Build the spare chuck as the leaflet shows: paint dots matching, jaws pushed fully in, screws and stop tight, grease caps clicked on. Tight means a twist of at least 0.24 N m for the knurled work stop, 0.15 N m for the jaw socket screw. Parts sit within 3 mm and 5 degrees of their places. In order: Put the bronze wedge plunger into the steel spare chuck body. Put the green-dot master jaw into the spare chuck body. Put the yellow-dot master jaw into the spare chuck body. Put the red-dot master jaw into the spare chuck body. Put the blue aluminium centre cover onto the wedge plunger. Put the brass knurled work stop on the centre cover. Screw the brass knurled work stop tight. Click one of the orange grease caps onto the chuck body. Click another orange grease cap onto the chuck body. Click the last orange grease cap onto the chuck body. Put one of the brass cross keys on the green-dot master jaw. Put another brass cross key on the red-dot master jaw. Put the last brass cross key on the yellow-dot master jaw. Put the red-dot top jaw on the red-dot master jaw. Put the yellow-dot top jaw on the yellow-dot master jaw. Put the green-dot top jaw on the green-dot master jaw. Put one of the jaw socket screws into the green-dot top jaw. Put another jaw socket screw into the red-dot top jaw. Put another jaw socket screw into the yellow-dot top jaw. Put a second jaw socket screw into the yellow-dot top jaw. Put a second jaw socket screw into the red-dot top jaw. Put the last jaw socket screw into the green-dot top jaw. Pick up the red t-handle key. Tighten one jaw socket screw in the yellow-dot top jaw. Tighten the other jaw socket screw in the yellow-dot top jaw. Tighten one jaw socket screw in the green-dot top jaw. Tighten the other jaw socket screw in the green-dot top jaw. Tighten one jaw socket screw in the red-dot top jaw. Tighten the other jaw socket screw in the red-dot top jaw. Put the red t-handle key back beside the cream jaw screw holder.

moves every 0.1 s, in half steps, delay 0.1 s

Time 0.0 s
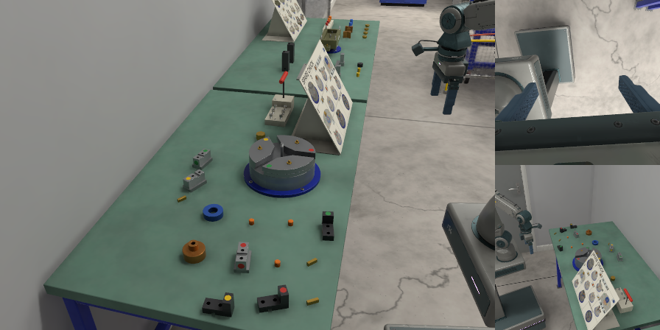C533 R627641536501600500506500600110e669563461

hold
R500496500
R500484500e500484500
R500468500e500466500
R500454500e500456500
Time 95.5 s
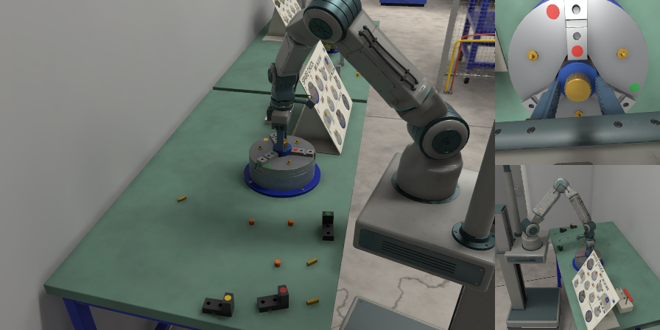C533 R518681553500600501479501402048e540564491

R500494500
R500482500
R500468492500498500500
R502456478500494500500
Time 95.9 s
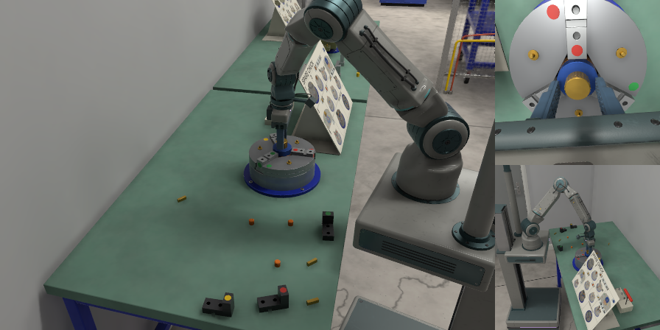C533 R518679553500600501479501402048e542562489

R502464451500484500500
R503488422500476500500
R503510406498470500500
R502524403498470500500
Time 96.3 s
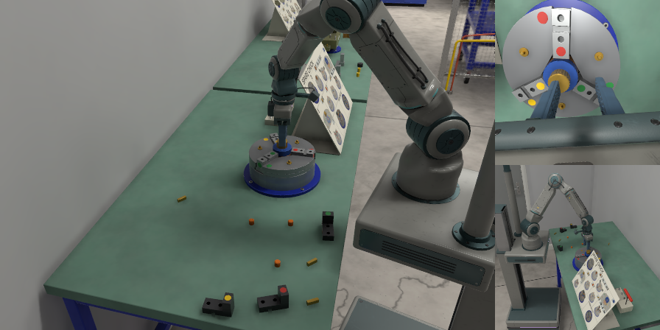C533 R519674540500600501493501400048e551555481

R501534405500470500500
R501540405500470500500
R503542408498470500487
R504544410498472500500
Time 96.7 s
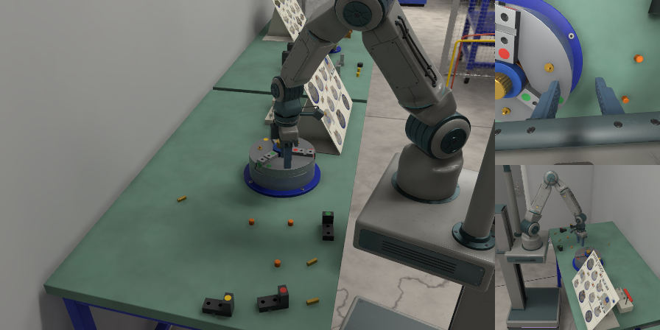C533 R519681519500600500516501401048e553554475

R502546412500474500500
R502550412500472500500
R502550418500474500500
R504548429498478500500
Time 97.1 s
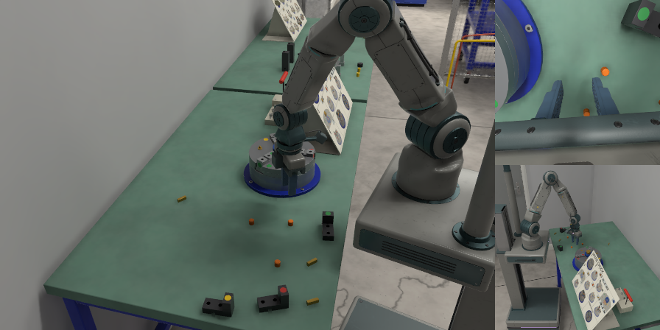C533 R520690502500600500534500406035e552556470

R503542449498484500500
R500534477
R500520494500498500500
R500508500
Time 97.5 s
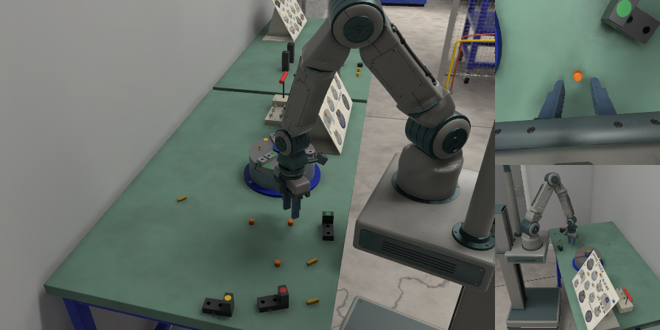C533 R521700491500600500545500410035e546561469

Re499502496
hold
hold
hold
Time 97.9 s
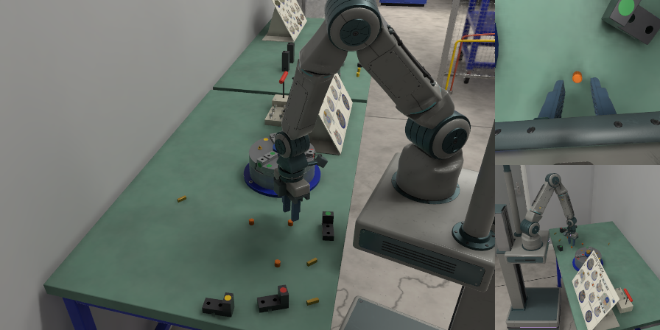C533 R521701491500600500545500411035e546561468

hold
R500508500
R500516500
R500526502
R501532502
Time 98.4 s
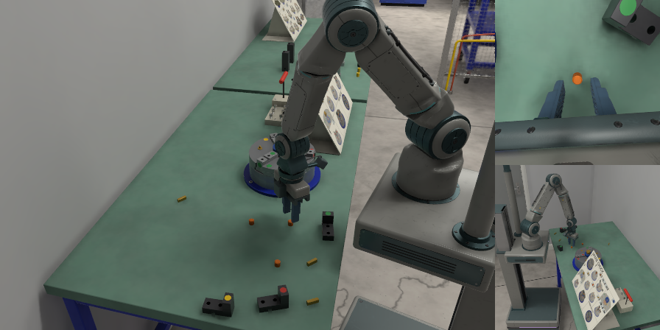C533 R521703491500600500545500411035e545562469

R502530500
R500520500
R500510498
hold
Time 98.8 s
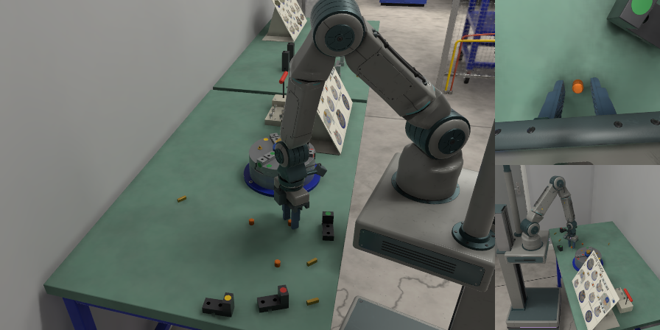C533 R521709491500600500545500411035e539566474

R502500500
R501500502500500500465
hold
hold
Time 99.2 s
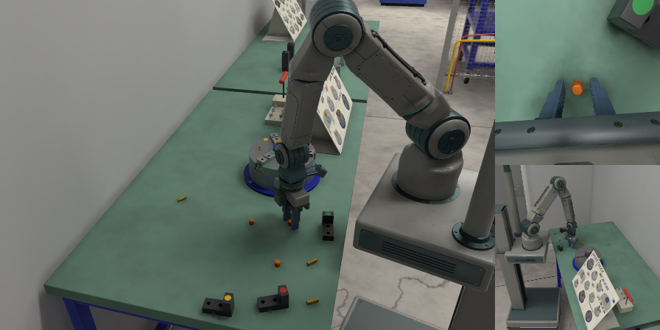C533 R521709491500600500545500411020e539566474

hold
R500498500
R500488500
R500474502
R501458519
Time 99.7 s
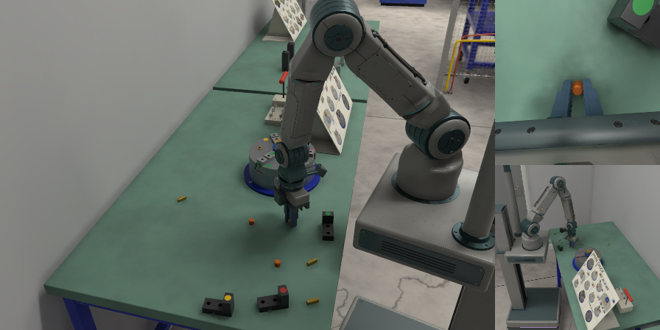C533 R521708491500600500545500411014e540565473

R502444540
R503440561500498500500
R506440576500496500500
R504442583
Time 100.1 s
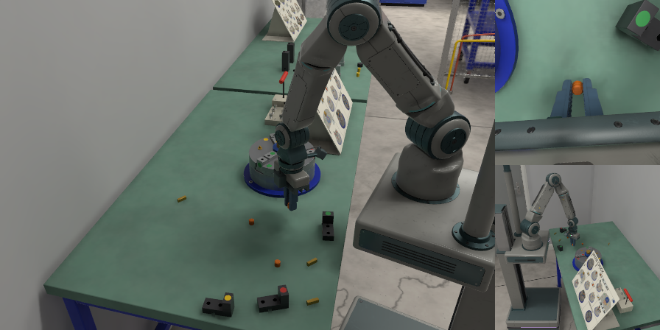C533 R521695501500600500546500411014e550557474

R505444586500498500500
R506450588
R506458592500498500500
R504474590500496498500
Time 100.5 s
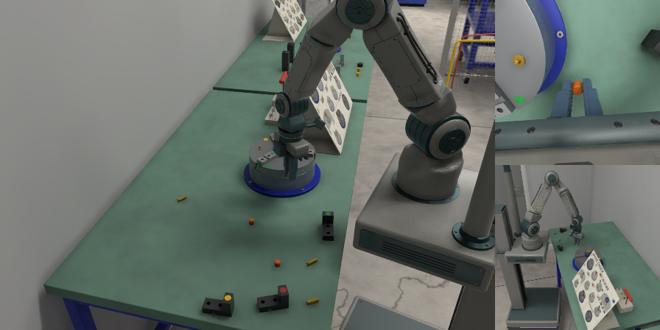C533 R522685518500600500547500412014e554553479

R505486580
R503500554
R501508529
R499508510
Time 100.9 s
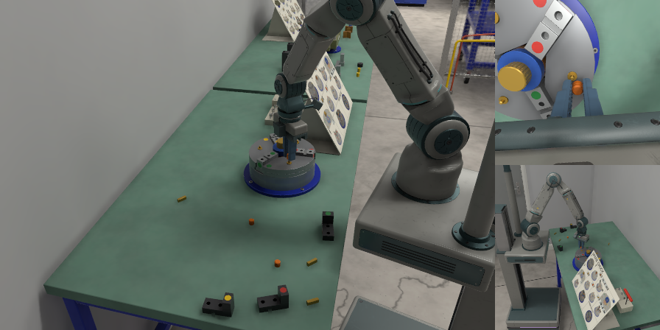C533 R523681534501600499548499413014e552554487

R500502502
hold
hold
R500506500500498502500
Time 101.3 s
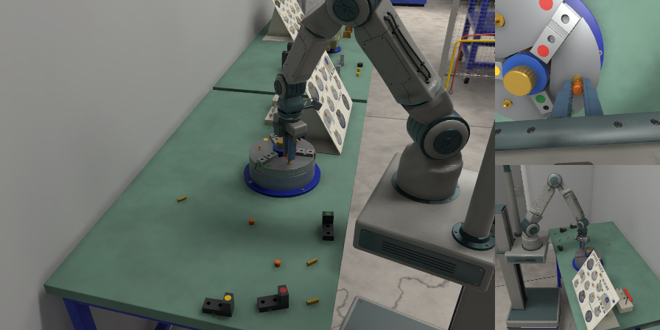C533 R523682536501600500549499413014e551555488

R502514500
R502518500
R500518500
R500516500
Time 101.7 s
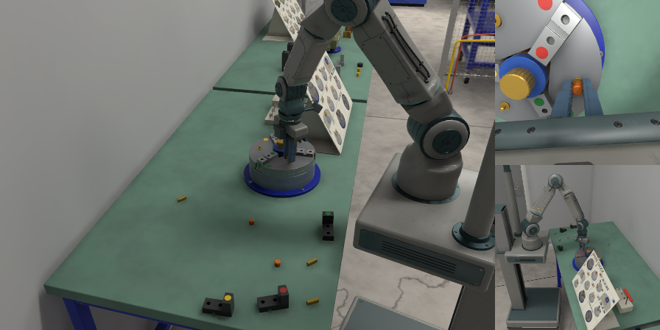C533 R523684536500600499549500413014e550556490

R500514500
hold
hold
R500508500
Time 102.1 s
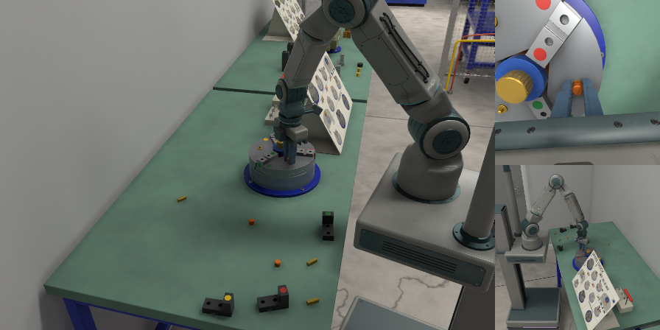C533 R523686536500600499549500413014e549557490

R500504500
R500498500
R500494500
hold
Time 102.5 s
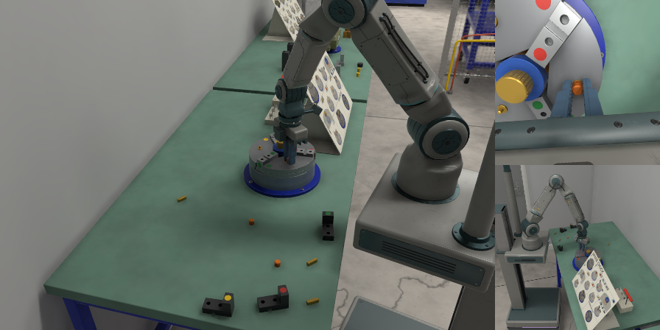C533 R523686536500600499549500413014e549557490

hold
R500494500500500500516
hold
hold
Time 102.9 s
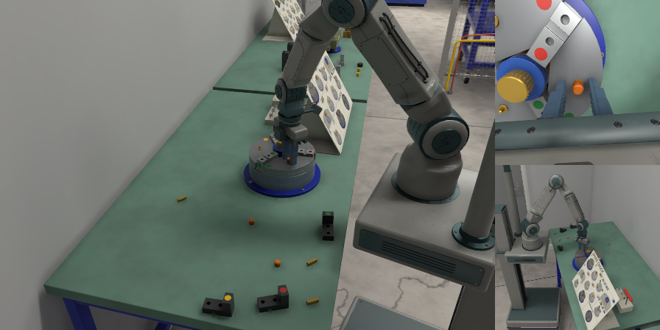C533 R523685536500600500549500413030e549556490

hold
R500494500
R500484500
R496474493500502500505
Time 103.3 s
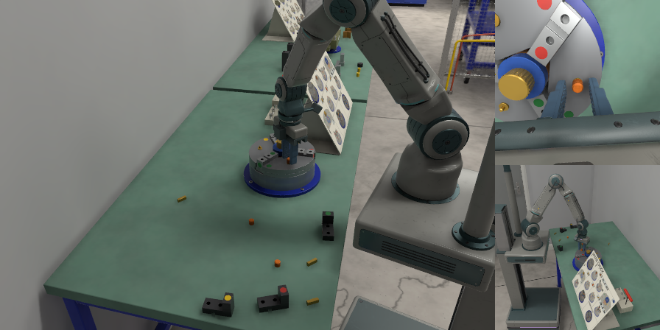C533 R523683536500600500549500413030e551555489

R485470478
R470480457
R454504439500502500500
R446522427
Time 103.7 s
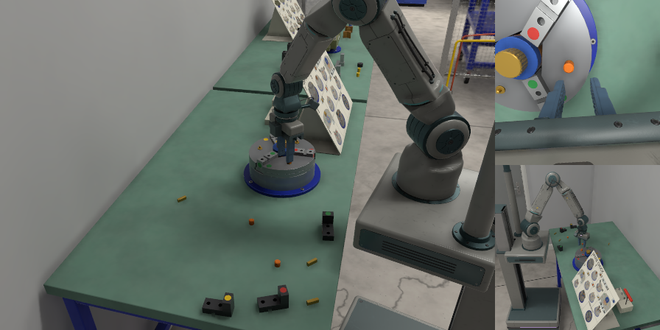C533 R517680527500600500548500412035e552554482

R445530424500502500500
R447532425500502500500
R446536427500502500500
R448540429500502500500
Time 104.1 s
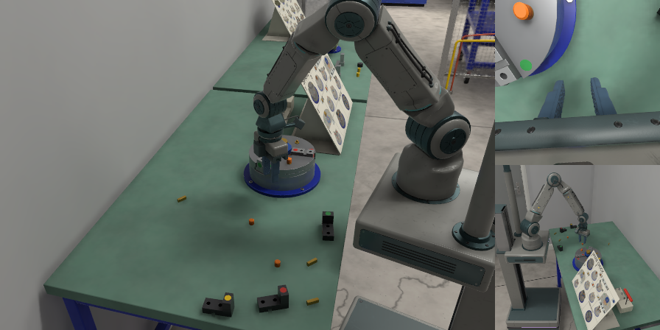C533 R507686512500600500547500412035e548558475

R448540429500502502500e469538453
R453540432500502502500e472538456
R459540440
R471536460500502500500
